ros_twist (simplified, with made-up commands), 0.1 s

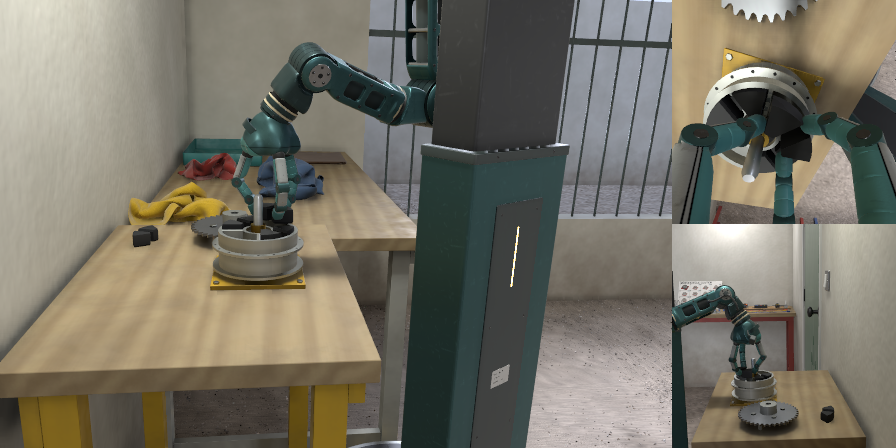R 130 263 109, -6 0 -100, -68 -73 4, 39, tips 0 -28 152, 24 14 152, -24 14 152. Base. Camera -690 750 346, 77 -58 -27, -60 -80 3

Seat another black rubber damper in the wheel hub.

twist: {linear: {x: -0.001, y: -0.003, z: -0.009}, angular: {x: -0.07, y: 0.05, z: 0.00}}
gripper: {position: 0.024}
thumb: {thumb_x: 0.000, thumb_y: 0.000, thumb_z: 0.000}
index: {index_x: 0.000, index_y: 0.000, index_z: 0.000}
middle: {middle_x: 0.000, middle_y: 0.000, middle_z: 0.000}
cmd_vel: {linear: {x: 0.000, y: 0.000}, angular: {z: 0.00}}
